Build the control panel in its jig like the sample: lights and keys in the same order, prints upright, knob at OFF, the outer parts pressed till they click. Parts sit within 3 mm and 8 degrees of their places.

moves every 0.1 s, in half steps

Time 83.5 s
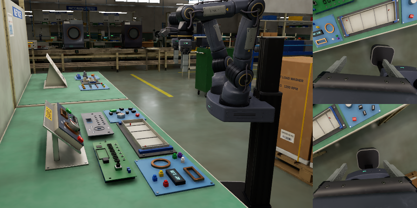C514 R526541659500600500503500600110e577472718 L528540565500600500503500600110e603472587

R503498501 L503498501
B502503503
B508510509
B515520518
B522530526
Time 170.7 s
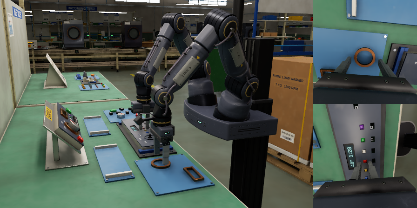C514 R484610573500600500595500532021e518490607 L502611494500600500468500595082e552493505

R504526505 L498510501
R506514504 L500516500
R506502504 L501518502
R506496504 L503514503
R504492505 L503506503
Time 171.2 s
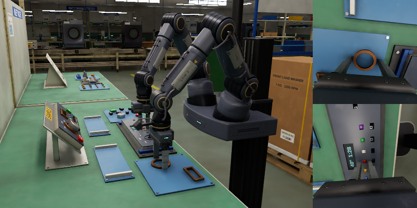C514 R485610573500600500595500532021e519489608 L502615494500600500468500595082e550495505

R501492504
hold
L501500502500500500479
hold
L501498502
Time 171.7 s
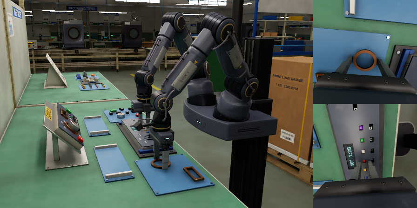C514 R485609573500600501595500532021e519489608 L502616494500600500468500595072e550495504

hold
hold
hold
R501494502 L500484506
R498490507500500500506 L499468513
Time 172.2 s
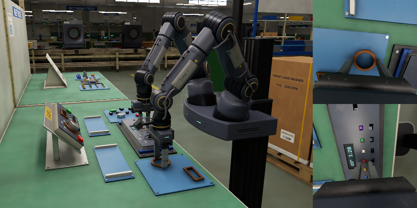C514 R485608573500600501595500532021e519489608 L502614494500600500468500595069e550495505

R485490527 L493448542
R469494553 L488440572
R452496579 L481452598
R440498599 L477470617
R435500608500498500500e453498570 L475486622
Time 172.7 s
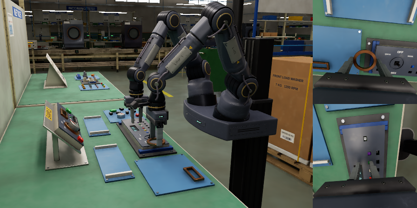C514 R473607592500600501595500532027e514487618 L497603518500600500468500595069e551486515

R433500608 L475494622
R435500608 L478498612
R435498608 L481500598500500500500
R436498605 L487502570
R432498606 L492504546
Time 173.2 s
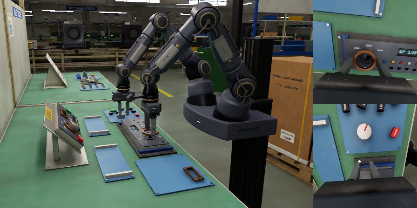C514 R455607621500600500594500533027e503488636 L492603543500600499468501595069e543486528

R436500605 L497514520
R434500606 L500520506
R438500600500498500500 L503516501
R441500596 L502510499
R454506574
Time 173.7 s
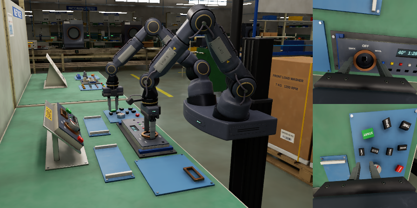C514 R438608648501600500594499534027e495494651 L491607544500600500468500595069e539487529

R469512553501500502500
R485512527
R494506511
hold
hold
hold
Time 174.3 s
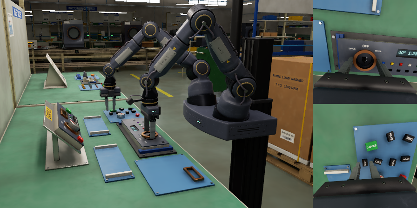C514 R434610653500600500594500534027e492498654 L491606544500600500468500595069e539487529

hold
hold
R503498497 L504500499
hold
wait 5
L504502499
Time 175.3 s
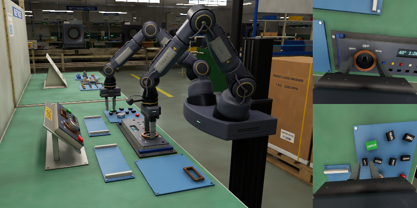C514 R434610653500600500594500534027e492498654 L492607544500600500468500595069e539487529

L504504499
L504510500
L503514501
L503518501
L502518499
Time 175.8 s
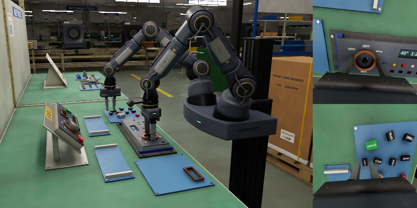C514 R434610653500600500594500534027e492497654 L492609544500600500468500595069e538488529

L502522499
L502522499
L502508499
L502492499
L502488499500498500490
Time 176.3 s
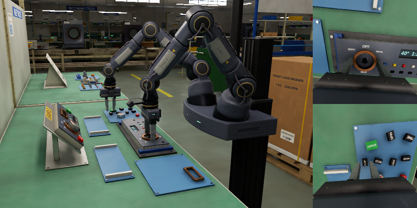C514 R434610653500600500594500534027e492498654 L492609544501600500468500595069e538489529

hold
hold
hold
hold
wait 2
R504506499
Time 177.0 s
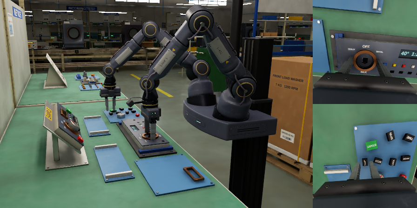C514 R434610653500600500594500534027e492497654 L492609544501600499468501595069e538488530

R503512497498498501500
R504518499
R503520501
R502514499 L502498499
R502508499 L502500499
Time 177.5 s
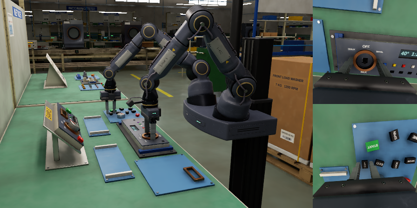C514 R434615653500600499594500535027e490500654 L492609544501600499468501595069e538488530

hold
L502500499
R502498499500500500481 L502498499501500502510
L502498499501500502509
L502496499
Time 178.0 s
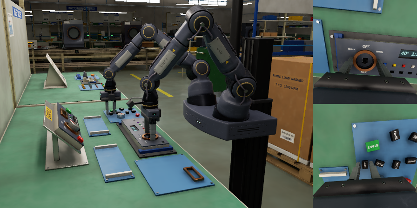C514 R434615653500600499594500535023e490500654 L492609544500600500468501595069e538488530

hold
hold
hold
hold
hold
R506482493 L503488501
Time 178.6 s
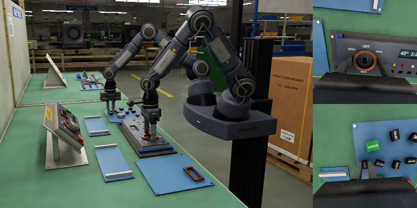C514 R435615653500600499594500535017e490500654 L492609544500600500468500595078e538488529

R515464483 L506476498
R535454454 L514470481
R553456423 L522476459500500500522
R566470401 L538486429
R574488393500502500500 L552496404e550494446
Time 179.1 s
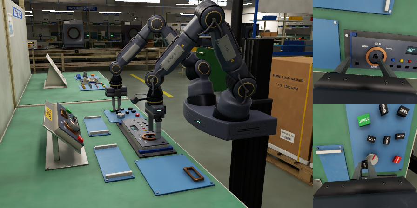C514 R447606634500600499594501534017e499490647 L498603533500600500468500595092e546485525

R578498387500502500500 L559498388
R575500391 L562498389
R575500391e529488443 L562500389
R577498390e531490443 L560500390
R575498391500502500500 L558498391
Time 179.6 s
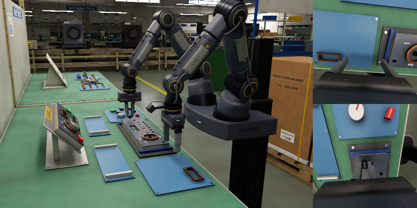C514 R467605604500600500594500533017e508485631 L514603502500600500468500595100e562483512

R577498390 L560498390
R575498391 L559506393
R575500391 L555514401
R576500393497502499500 L546526420
R570500399 L532532444
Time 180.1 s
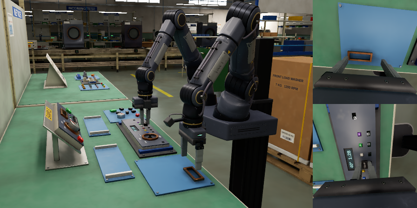C514 R488606574500600500595500532017e520486612 L528608476500600500468500595100e570487503

R559502416 L518524469
R545504439 L506512489
R524502469 L502502499
R508502488
L501498504
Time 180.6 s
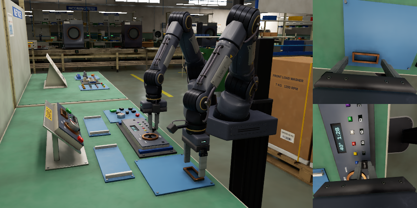C514 R495607562500600499595500532017e526488603 L530610473500600500468500595100e569489500

R501500502
hold
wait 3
R500498506 L500498504
hold
hold
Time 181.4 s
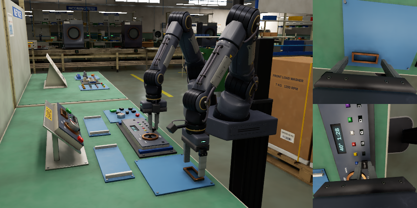C514 R495607562500600499595500532017e526488603 L529611473500600500468500595100e569489500

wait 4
R501502502
R498506501
R498510501
R501516502
R503520503
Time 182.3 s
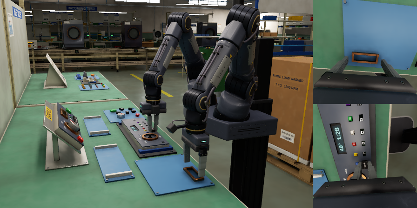C514 R495608562500600499595500532017e526489602 L529610473500600500468500595100e569489500

R503528503 L501498502
R503532503499500498500
R501534504
R501520504
R501506504
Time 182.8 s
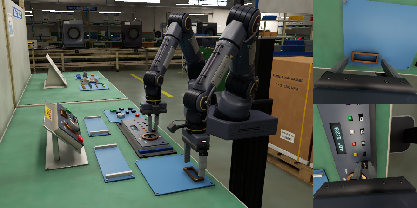C514 R495608562500600498595501532017e525489602 L530611473500600500468500595100e569490500

R501502504
hold
hold
hold
hold
R503500503
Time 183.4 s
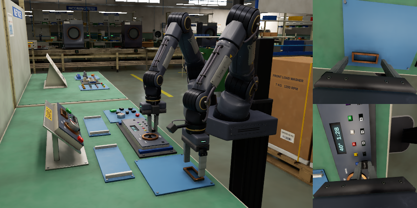C514 R495608562500600499595500532017e525489603 L529610473500600500468500595100e569489500

R503498503
R501496504
R501494504
hold
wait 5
R501500502
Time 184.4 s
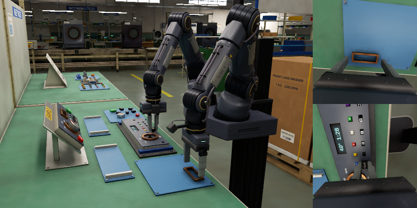C514 R495608562500600499595500532017e526489603 L529610473500600500468500595100e569489500

R501504502
R503510501
R503514501
R501516502e485512495
R501520502e485514495
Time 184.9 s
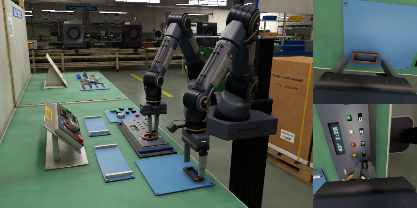C514 R495609562500600499595500532017e525490602 L530610473500600500468500595100e569489500

R501524502e490516491
R501524502e492514490
R501510502e498506494
R501496502
R501492502
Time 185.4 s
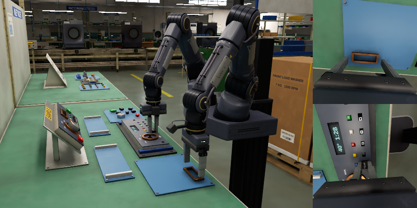C514 R495609562501600499595500532017e524490603 L529611473500600500468500595100e569490500

hold
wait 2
R501494502
hold
hold
L501504504
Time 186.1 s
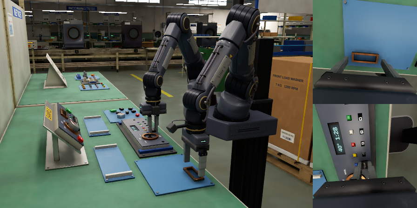C514 R495609562501600499595499532017e524489603 L529610473500600500468500595100e569489500

L501512504
L501518504
L501520502
R501498502 L501514502
R501502502 L501508502
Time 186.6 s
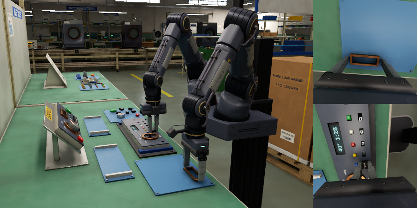C514 R495609562501600499595499532017e524489603 L529615474500600500468500595100e567492498

hold
hold
hold
R501498502500500500510 L503498501500500500479
R501498502500500500506
L501498502
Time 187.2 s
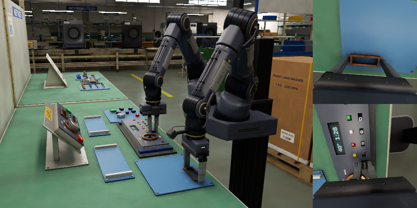C514 R495609562501600499595500532019e524490603 L529615473500600500468500595099e567492498

hold
hold
R501500504
hold
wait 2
R501488502 L500482506
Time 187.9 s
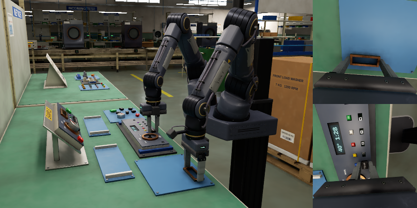C514 R495609562500600499595500532023e524490603 L529615474500600500468500595089e567492498

R501478504 L495464515
R499476509500498500500 L478446543
R497482520500492500512 L462438573
R488490550500480500500 L448450596
R479496584500468500500 L441472607
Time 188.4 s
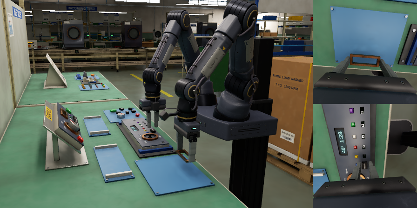C514 R494605567500600499592500539024e524486608 L522603487500600500468500595089e568484507

R472498608500458500500 L439488617
R470498620500452500500 L439496617
R469500622501450502500 L438498615
R469500622501450502500 L440498614
R471498621500450500500 L440498614
